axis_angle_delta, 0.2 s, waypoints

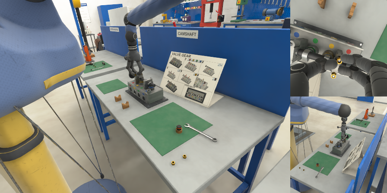R 639 -82 152, 1 0 -100, 25 97 0, 3, tips 0 -14 158, 15 13 160, -15 9 159. Camera -251 -681 539, 75 46 -47, 47 -87 -10

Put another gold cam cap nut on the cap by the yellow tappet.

position: 0.1 -0.3 0.0; rotation: 0.00 0.00 -1.00 25.0; gripper: 0.0; thumb: 0.0 0.1 0.0; index: 0.0 -0.5 -0.3; middle: 0.0 0.0 0.0
